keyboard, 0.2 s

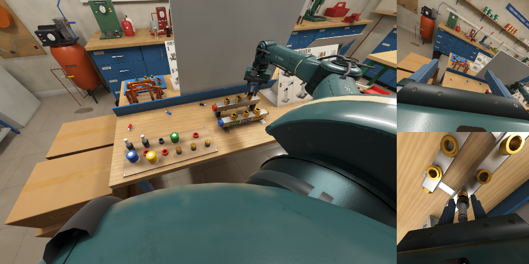R 282 403 622, 0 100 0, -94 0 35, 36. L -375 8 119, -16 23 96, 94 -25 22, 110. Base. Head -35 50. Camera 518, 0 76 65, 100 0 0

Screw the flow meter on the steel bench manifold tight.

R> e10 x17
